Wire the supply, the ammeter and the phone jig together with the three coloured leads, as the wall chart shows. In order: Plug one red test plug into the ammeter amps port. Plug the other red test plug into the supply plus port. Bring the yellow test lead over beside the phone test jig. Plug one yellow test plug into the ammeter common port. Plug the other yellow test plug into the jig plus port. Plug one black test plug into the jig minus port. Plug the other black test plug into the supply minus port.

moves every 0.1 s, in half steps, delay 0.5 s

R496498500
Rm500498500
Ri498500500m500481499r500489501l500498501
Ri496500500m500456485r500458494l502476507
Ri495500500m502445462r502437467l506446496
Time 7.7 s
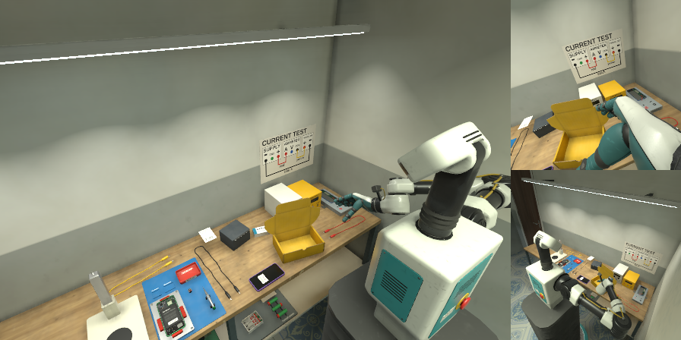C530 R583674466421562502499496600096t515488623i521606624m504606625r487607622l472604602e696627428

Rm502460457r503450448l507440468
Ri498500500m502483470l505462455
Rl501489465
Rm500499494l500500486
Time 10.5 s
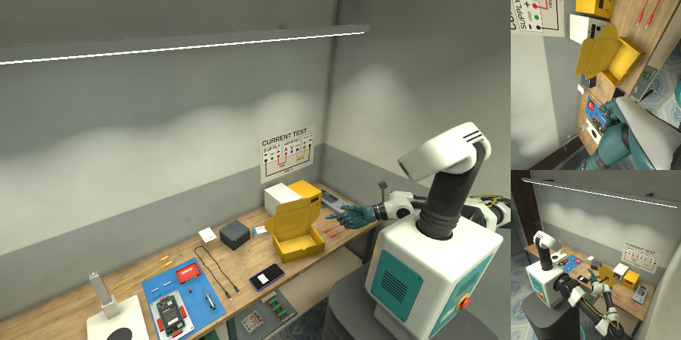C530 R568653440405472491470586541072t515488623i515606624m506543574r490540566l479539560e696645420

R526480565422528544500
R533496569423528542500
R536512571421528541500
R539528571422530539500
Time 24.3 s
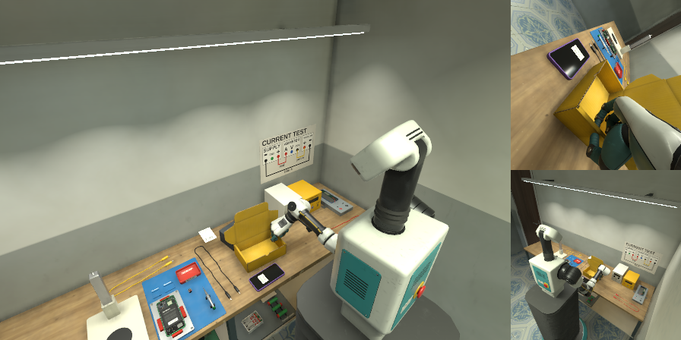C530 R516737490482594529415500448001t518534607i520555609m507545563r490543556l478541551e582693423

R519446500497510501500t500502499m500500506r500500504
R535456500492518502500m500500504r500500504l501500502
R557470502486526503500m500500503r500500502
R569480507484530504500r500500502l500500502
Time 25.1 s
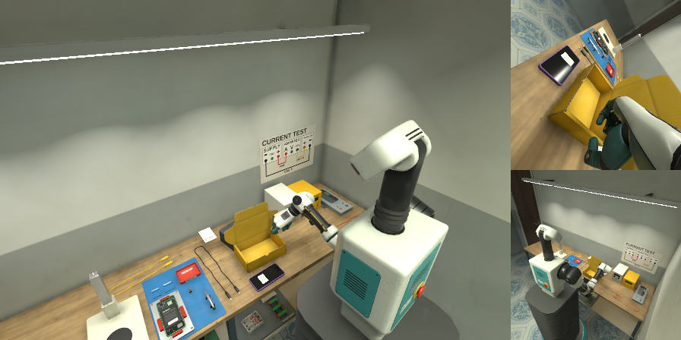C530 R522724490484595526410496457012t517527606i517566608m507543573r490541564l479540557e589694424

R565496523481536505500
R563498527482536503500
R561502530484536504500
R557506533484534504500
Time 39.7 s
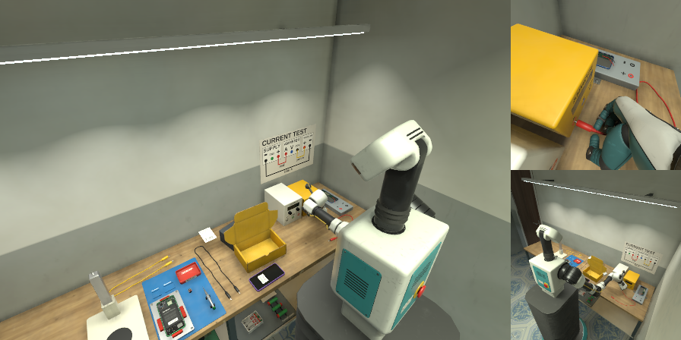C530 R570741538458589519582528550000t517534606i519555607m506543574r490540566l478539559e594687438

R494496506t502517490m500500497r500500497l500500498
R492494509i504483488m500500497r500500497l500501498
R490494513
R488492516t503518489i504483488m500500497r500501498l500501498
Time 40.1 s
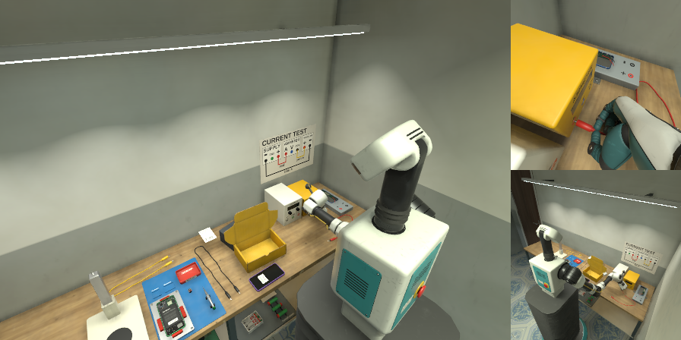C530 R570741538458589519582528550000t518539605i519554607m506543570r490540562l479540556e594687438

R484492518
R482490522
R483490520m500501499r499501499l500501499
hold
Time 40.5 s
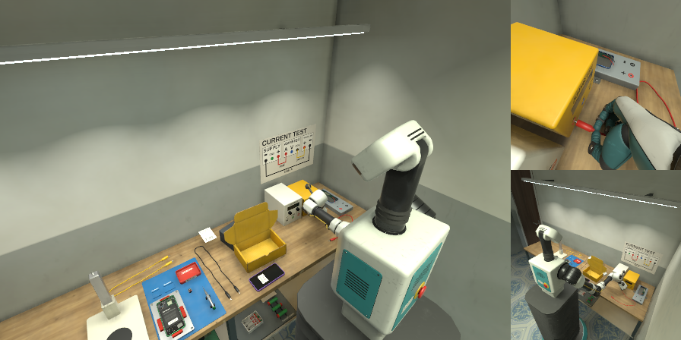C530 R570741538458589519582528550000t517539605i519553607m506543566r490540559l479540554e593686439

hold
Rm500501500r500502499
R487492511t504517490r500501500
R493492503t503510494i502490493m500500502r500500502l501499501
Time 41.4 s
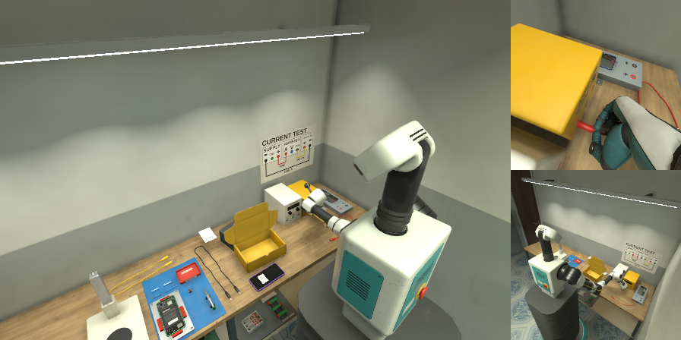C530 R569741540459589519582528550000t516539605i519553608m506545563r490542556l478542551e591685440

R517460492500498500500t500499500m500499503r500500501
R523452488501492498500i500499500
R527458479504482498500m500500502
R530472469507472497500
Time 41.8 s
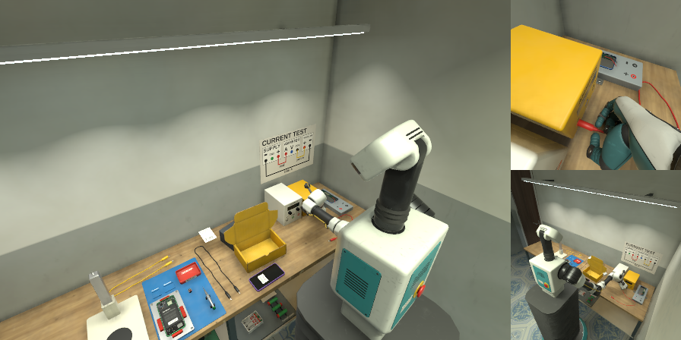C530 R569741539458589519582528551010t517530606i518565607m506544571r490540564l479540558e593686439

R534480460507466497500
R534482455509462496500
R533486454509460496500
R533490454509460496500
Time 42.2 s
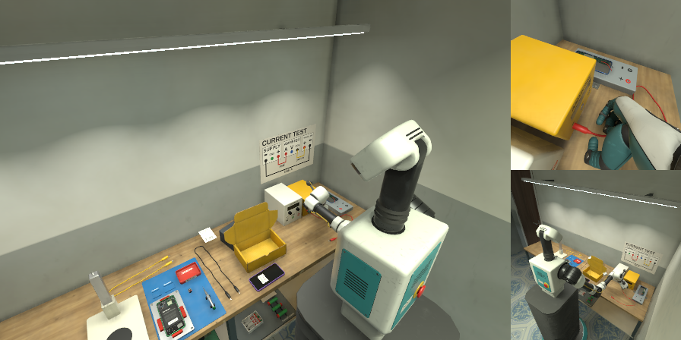C530 R572734538458589518580527553012t517528606i517567608m506543574r490540566l479540559e600688437

R533492454509460496500
R532496451508458495500
R529498452507458497500
R529502452508460498500
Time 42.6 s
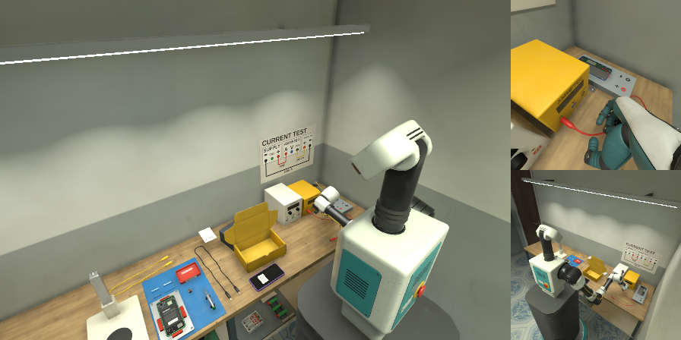C530 R579731530457589513566521572013t517528606i517566608m506544574r490540566l479540559e617691429

R530506450509460496500
R530508450509460496500
R529508452509460496500
R528512454508460498500
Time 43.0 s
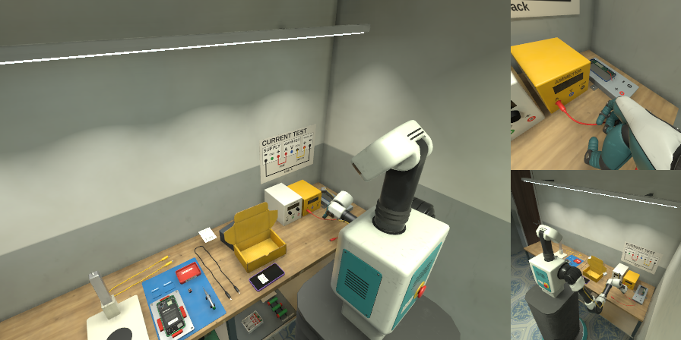C530 R586730521457590506544515588013t517528606i517566608m506544574r490540566l479540559e636687423

R528516454508460495500
R525516455508462495500
R522514460507466497500
R518512466505472499500
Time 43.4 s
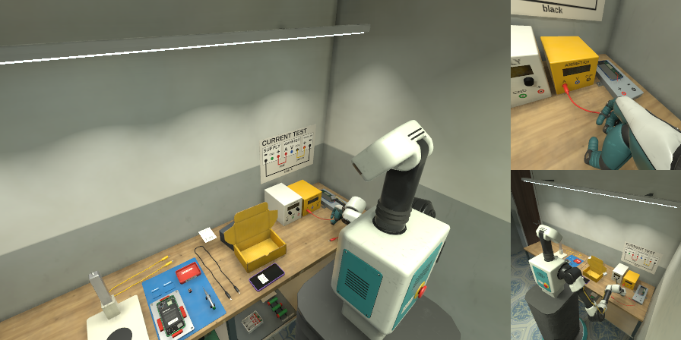C530 R592732511458591500519508598013t517528606i517566608m506544574r490540566l479540559e654677419

R512508477504482498500
R507504485503490499500
hold
R501498498500498500500
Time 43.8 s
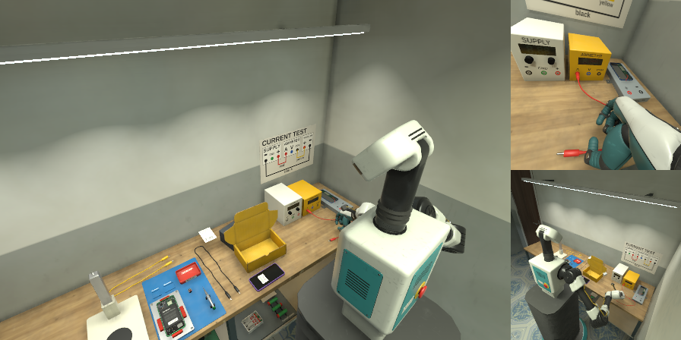C530 R597735502462592495492502600013t517528606i517566608m506544574r490540566l479540559e665665418

hold
hold
hold
hold
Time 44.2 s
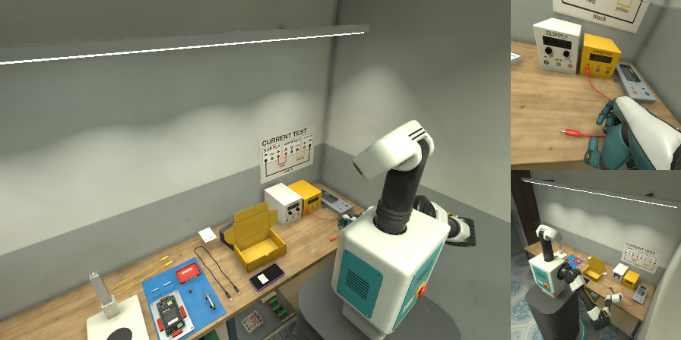C530 R600737498463593493481500598013t517528606i517566608m506544574r490540566l479540559e668661417

hold
R496498500
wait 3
R494502499
R489506498
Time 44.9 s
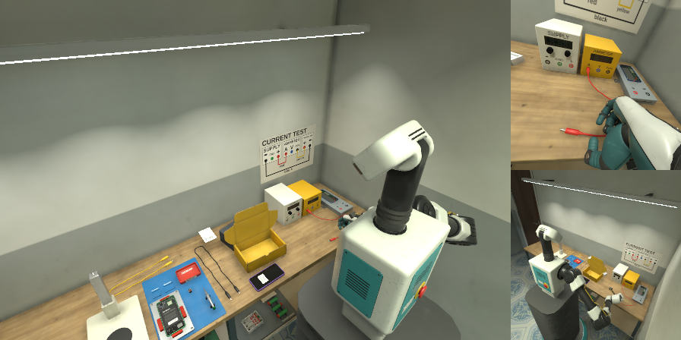C530 R600737498463593493480500598013t517528606i517566608m506544574r490540566l479540559e668661418

R477518495
R466528494
R460536492
R463536492
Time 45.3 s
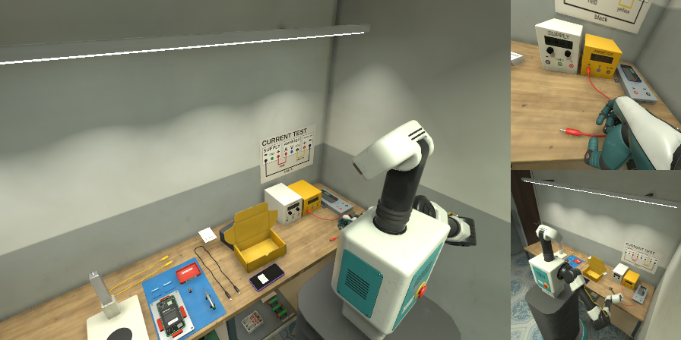C530 R600737498463593493480500598013t517528606i517566608m506544574r490540566l479540559e667662417

R471532494
R480526495
R489518498
R497512498
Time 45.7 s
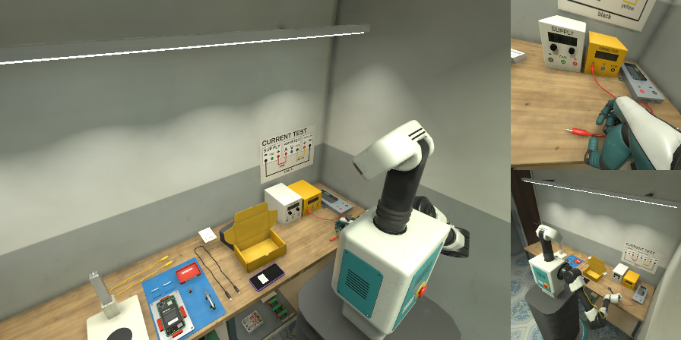C530 R594743497463593492480500598013t517528606i517566608m506544574r490540566l479540559e660674412

hold
R498500499500498500500
hold
hold
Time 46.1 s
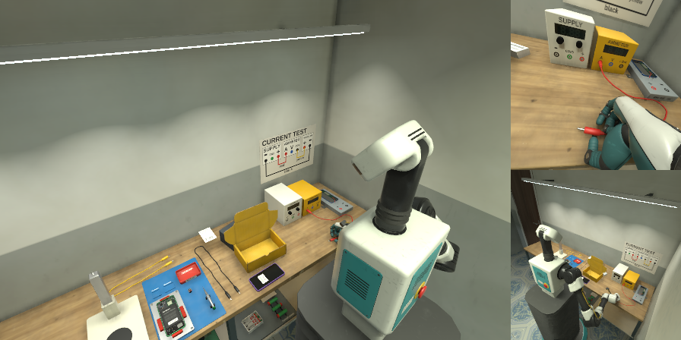C530 R590749496463593492480500598013t517528606i517566608m506544574r490540566l479540559e653682409

hold
Rt500505500i501495500
hold
Ri501495500
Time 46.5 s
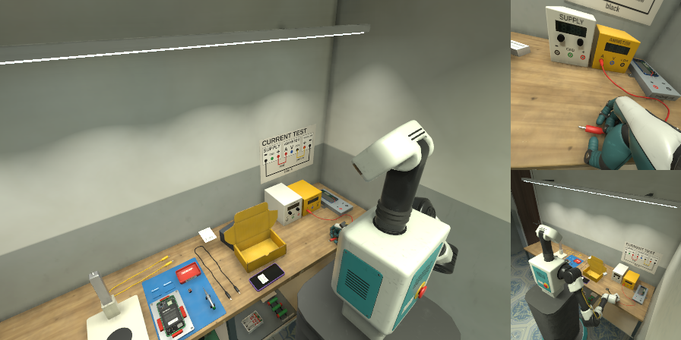C530 R590749496463593492479500598012t518528606i517566608m506544574r490540566l479540559e652682409

Ri500495500
Ri500495500
Rt499502500i500495500
Rt500503500i501495500
Rt500502499i500497499
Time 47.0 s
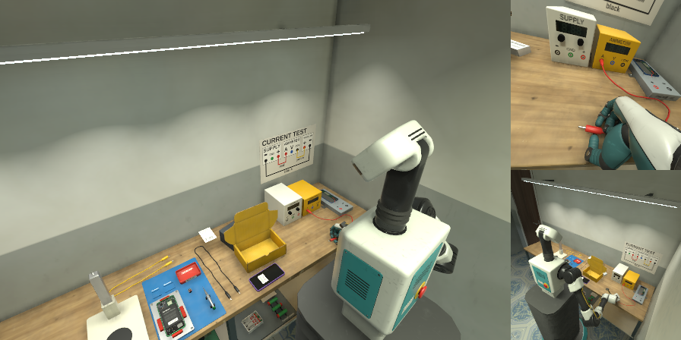C530 R590749496463593492479500598006t518532606i518562608m506544574r490540566l479540559e652682409

Rt501509495i502492494m500500497r500501498l500500498
Rt502516491i503486490r500500497
Rt501513493i502488493m500500497r500500497l501500497
Rt500509496i501492497m500500497r500500497
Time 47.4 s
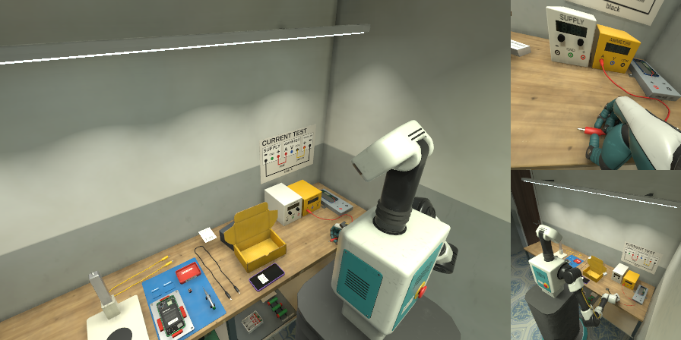C530 R590749496463593492479500598002t518533607i518557608m506544574r490540566l479540559e652682409

Rt500508496i500493497m500500497r500500497l501501498
Rm500500497r500500497l500500498
Rt501508496m500500497r500500497l500500498
R498496499
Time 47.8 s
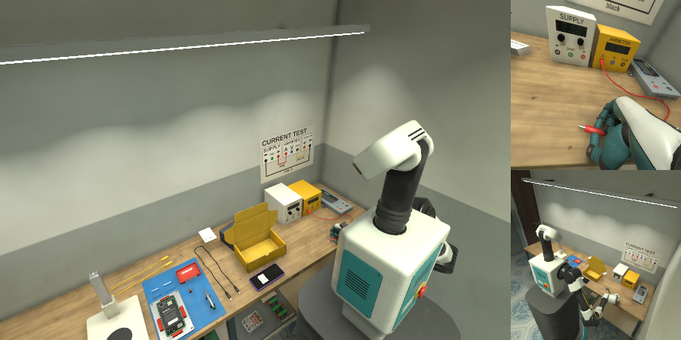C530 R590749496463593492479500598000t518535606i520556606m506544571r490540563l479540557e652682409

R497488498m500500497r500501497l500501498
R496476500500502500500
R493462503500504500500m500500497l500501498
R489452507500508500500
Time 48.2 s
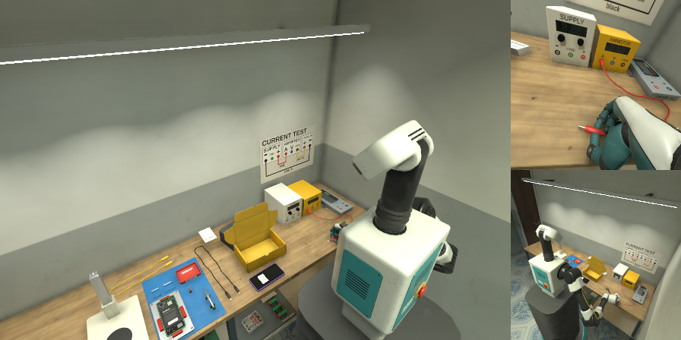C530 R590749496463593492479500598000t518535606i519555607m506544567r490540560l479540554e652682409

R481458516500518500500m500501498r500501499l500501499
R472470523500530500500
R466480529500536500500
R462482531501538498500t501509495i501492496r499502499
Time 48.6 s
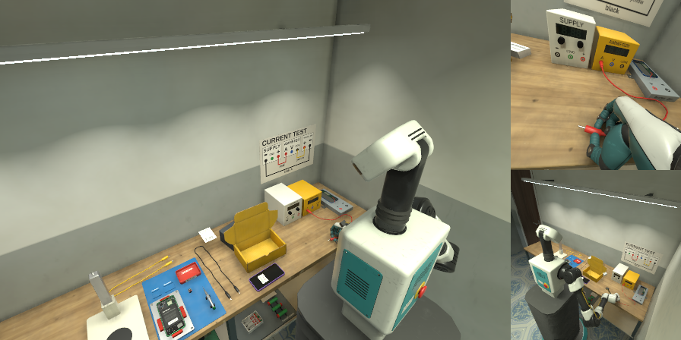C530 R590746496463593493481500598000t518535606i519555607m506544564r490541557l478541552e654680409

R462484535501540498500t501508496i501493497
R460486534500540500500t501509495i501492496
R463490534500540500500t501508496i501493497
R461492533500540500500t501510495i502491496
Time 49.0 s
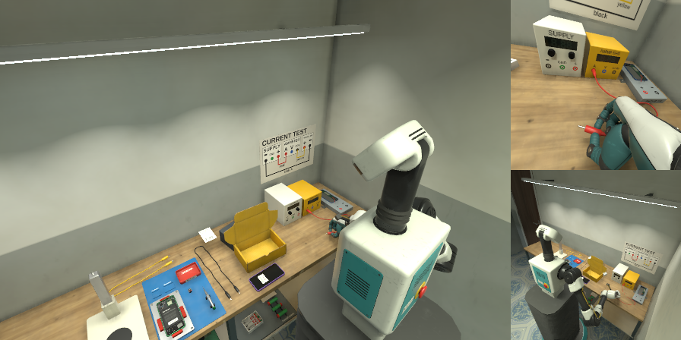C530 R586739500462592499498500600001t518535606i519555607m506545562r490542556l478542551e649684409

R461496533501540498500t501509495i502492496
R461496533501540498500t501511494i502490495
R461500533501540498500t501509495i501492496
R461502533500540500500i500493496
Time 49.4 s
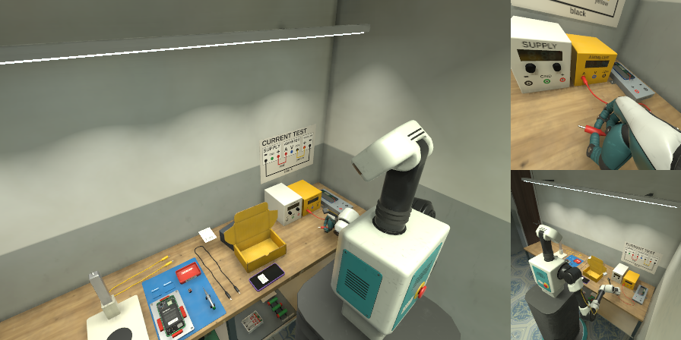C530 R578737507463592509524500597001t518535606i519556607m506545562r490543556l478542551e632694409

R461506533500540500500
R464506532500540500500
R464508532501538498500
R462508531501538498500
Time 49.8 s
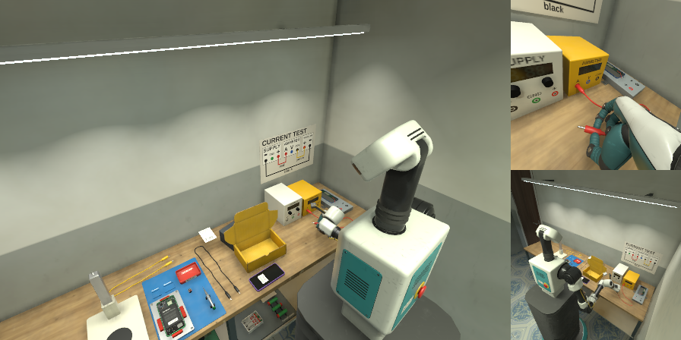C530 R571737515467593519550500587001t518535606i520555608m506545562r490543556l478542551e612698412

R466508526500534500500
R473506521500528500500
R484504514500518500500
R490500508500512500500
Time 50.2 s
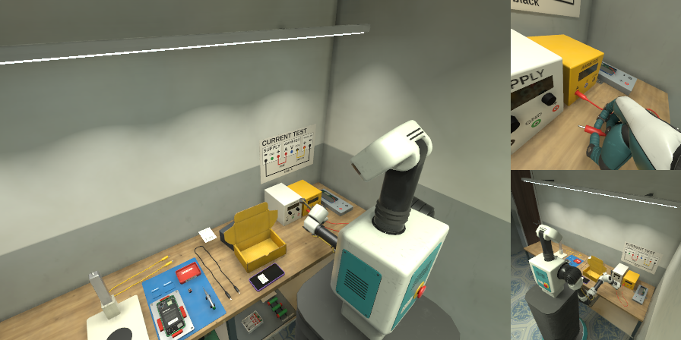C530 R564739522473593527571500570000t518535606i519555607m506545562r490543556l478542551e595697418

R496498502
hold
hold
hold
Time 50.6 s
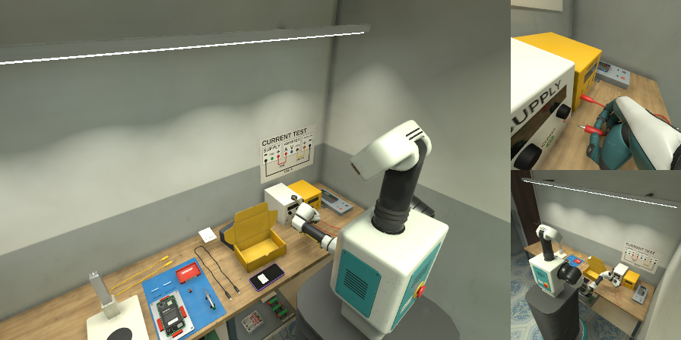C530 R559741527479593531584500555000t518535606i519555607m506545562r490543556l478542551e583692425

hold
hold
R500496496
hold
hold
R501496498
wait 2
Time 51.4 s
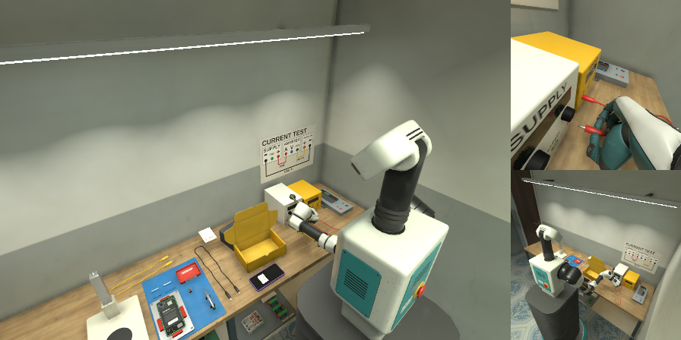C530 R558741527480593532585500553000t518535606i519555607m506545562r490543556l478542551e582691426

R497498501500504500500
R494498506500506500500
R489496510500508500500
R488496512501506498500
R488496512
R490498513500502500500
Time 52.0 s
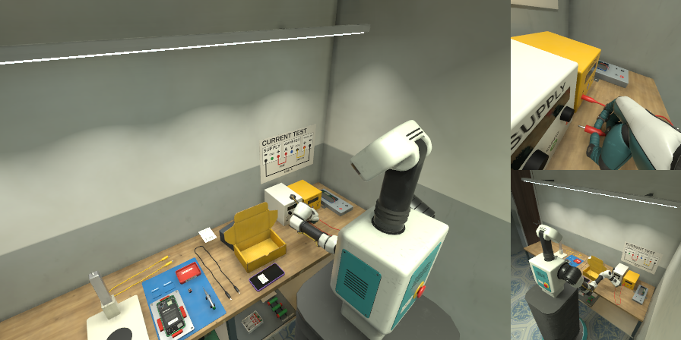C530 R559741527480593532585500553000t518535606i519555607m506545562r490543556l478542551e582692426

R491496511
R492496509
R493496508
R492494509
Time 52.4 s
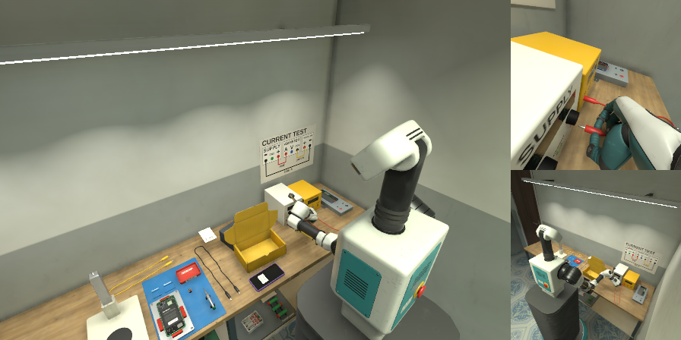C530 R557741530482593533587500549000t518535606i519555607m506545562r490543556l478542551e579689430

R492492509t501509495
R492492509t502511494i502491495
Rt502513493i502489494
Rt502515492i502487493
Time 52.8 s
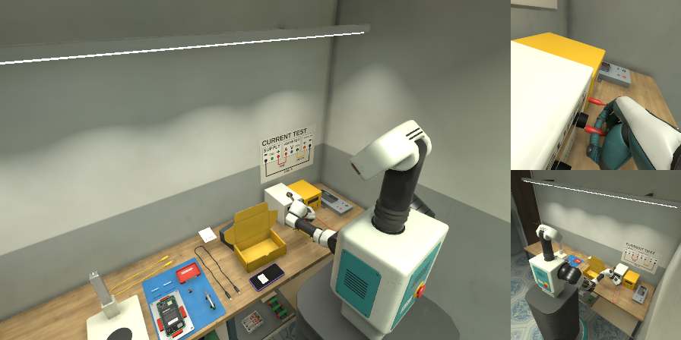C530 R556742532482593532588500548000t518535606i519555607m506545562r490543556l478542551e577686432

Rt503516491i502485491
R495494501t503517489i501483488
Ri502483489
Ri503484490
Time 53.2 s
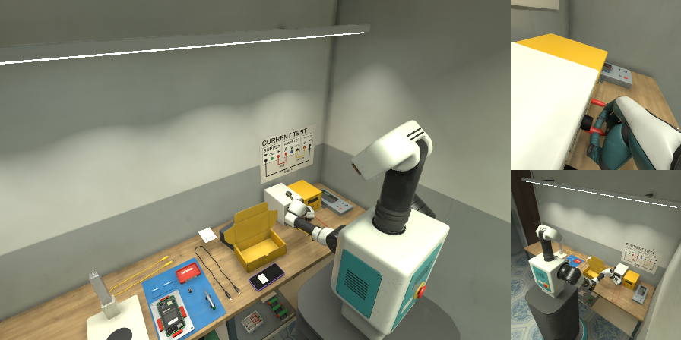C530 R555741533482593532588500548000t518535606i519556607m506545562r490543556l478542551e575685434

Rt502513493i502488493
Rt501504498i501496498
Rt500498500i500501500
Rt500496501i499503500
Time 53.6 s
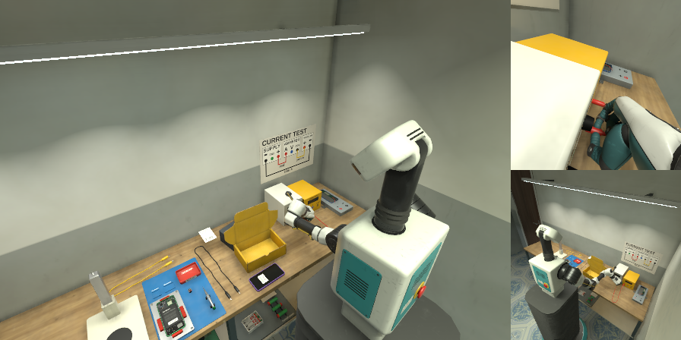C530 R555741534482593532588500548000t517536605i519555607m506545562r490543556l478542551e575685434

Rt500495501i499506500m500500501
Rt500493502i498508500m500499505r500499502l500500503
Rt500498500i499505500m500498507r500498506l501498505
Rm500498508r500498504l501498506
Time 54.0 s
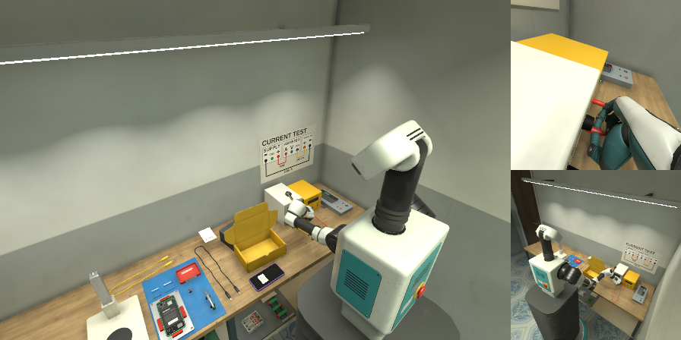C530 R555741534482593532588500548000t517535606i520556608m506545562r490543556l478542551e575685434

R501496494m500500506r500499506
R507498485m500501504r500499505l500500502
R512498477l500500502
R514498473m500500502
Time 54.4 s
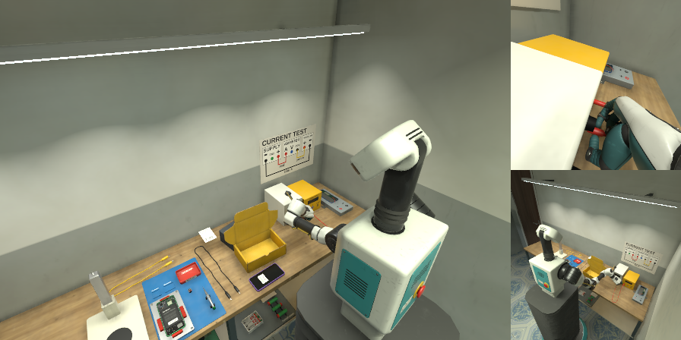C530 R554741534482593533588500548010t517528607i518564608m506544565r490542557l478542553e575685434

R512498477r500500501
R507498485l501499501
hold
hold
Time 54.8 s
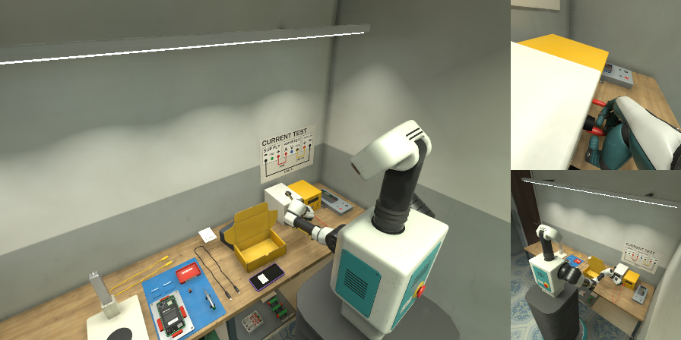C530 R555741533482593532588500548009t517530606i518564608m506543573r490540564l478540558e577687432

hold
R499496497t500505500i500495500
hold
Ri500495500
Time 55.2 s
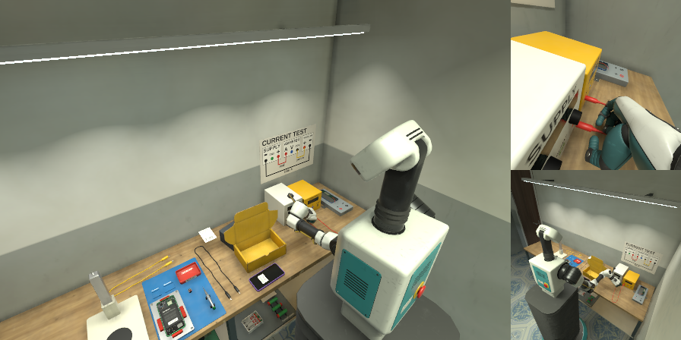C530 R557741529482593533588500548009t517530606i518564608m506543574r490540566l479539559e579689429

Ri501495500
Rt500501500i501495500
Rt500501500i501495500
Rt500502500i500495500
Rt500503500i500495499
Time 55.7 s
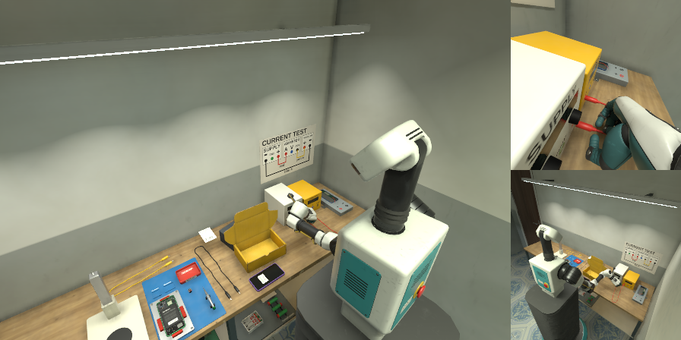C530 R557741529482593533588500548003t517534606i518560608m506543574r490540566l479539560e579689429

Rt500503500i500500499
Rt501501499i501497498
Rt501508495i502490494m500500498r500500498l500500498
Rt502515490i503483489m500500497r500500497
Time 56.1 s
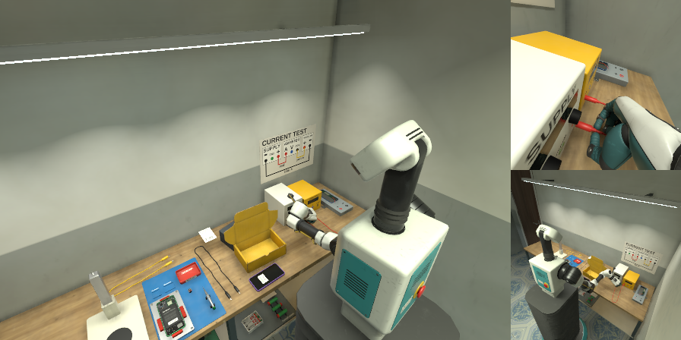C530 R557742529482593533588500548000t517536606i519555608m506543574r490540566l479539560e579689429

R498496499t503518488i504482487m500500497l501500497
R495494501m500500497r500500497
R492494505t503518489m500500497r500500497l501501497
R491494506i504483488m500500497
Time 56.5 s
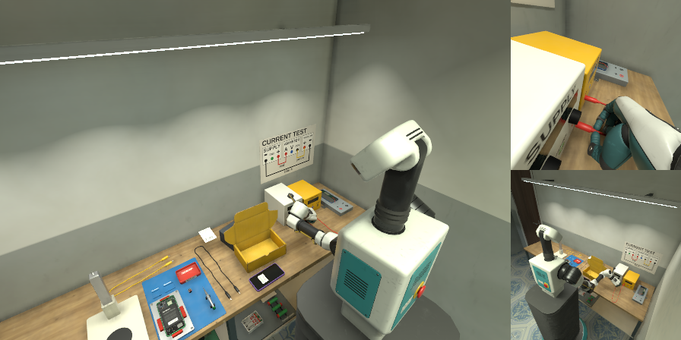C530 R557741529482593533588500548000t517537607i519554608m506543574r490540566l479539560e579689429

R491494511m500500497r500500497l500500498
R489494514m500500497l500500498
R486492519m500500497r500501497l500500498
R482492522
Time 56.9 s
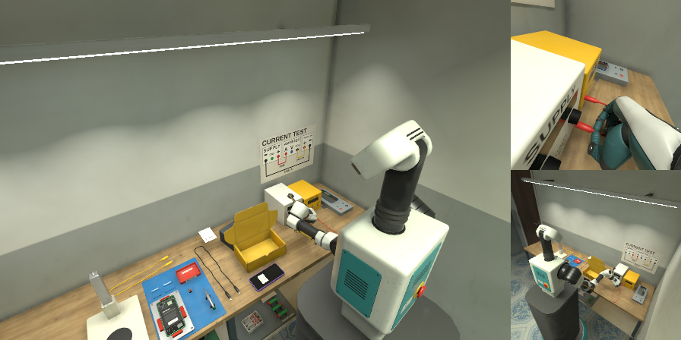C530 R557742529482593532588500548000t517538605i519551607m507543570r490540562l479539556e578689429

R482490522m500500497r500501498l500501498
hold
R484492514
Rm500502499r500501499l500501499
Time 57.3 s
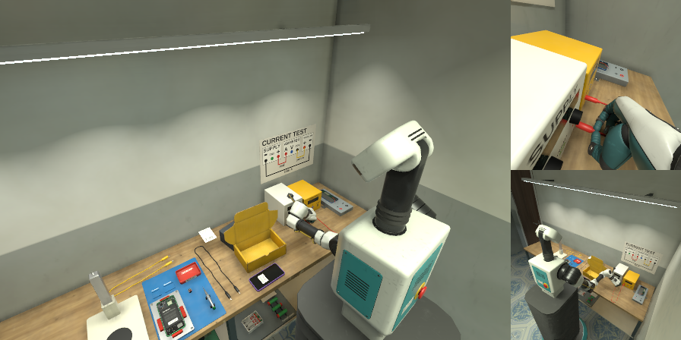C530 R557742530482593532588500548000t517538606i519552607m507544567r490540559l479540553e577687431

hold
hold
R491492506t503514492i503487491m500500502r499500501l500500501
R498494496t502504498i501499496m500498504r500498503l501499503
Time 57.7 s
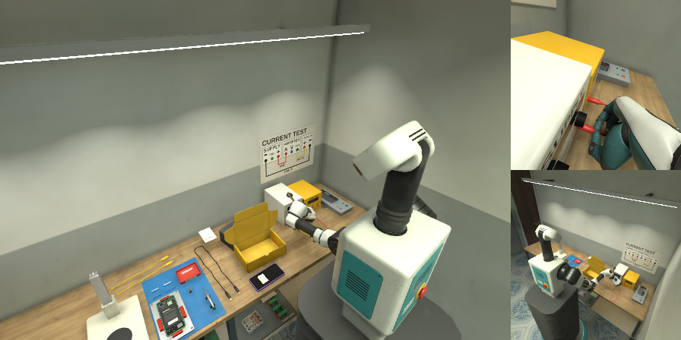C530 R556742531482593532588500548000t517538605i519552607m507544563r490541557l478541551e577686432

R501496494t501493500i499511500m500497508r500499506l501498507
Rt501491500i498514500m500499506l500498504
R500490496t501489502i498513501m499500506r500500503
R502480492i499506501m499501505r500500502l500500502
R505464489t500498501i500501501r500500502
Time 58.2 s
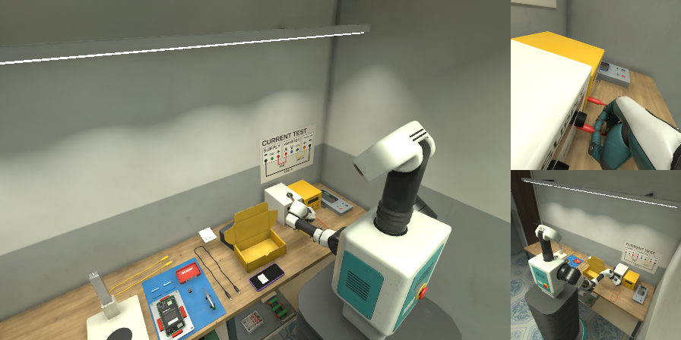C530 R556742531482593533588500548000t516538605i519552607m507545564r490541557l478542551e577687431

R507450488500498500500i500499500r500500502
R511436490500492500500r500500502l501500502
R517426492500484500500r500500502
R523410493502474501500
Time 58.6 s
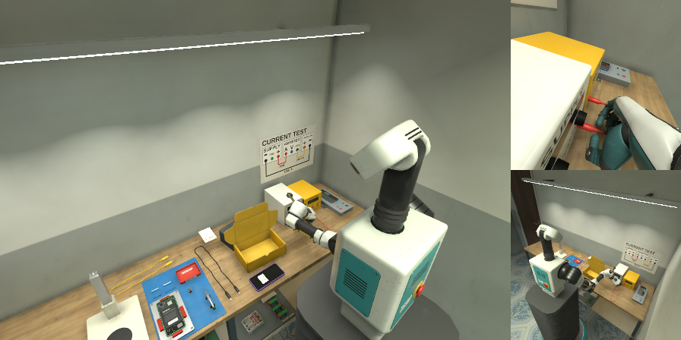C530 R556741531482593533588500548011t518529606i517567607m506543572r490540562l478539556e578688430

R530396493502466501500
R533388496501462498500
R531386500499460497500
R528386503499460497500
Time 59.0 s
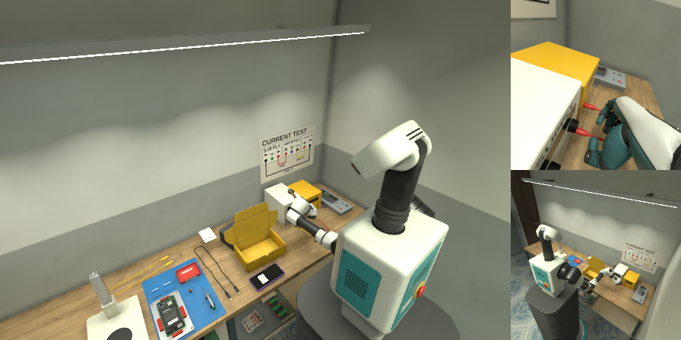C530 R558731529481593532586500551012t518528607i517567608m506543574r490540565l479539559e582691428

R526384507499460495500
R524382507497462493500
R521384508497462493500
R517396506497466493500
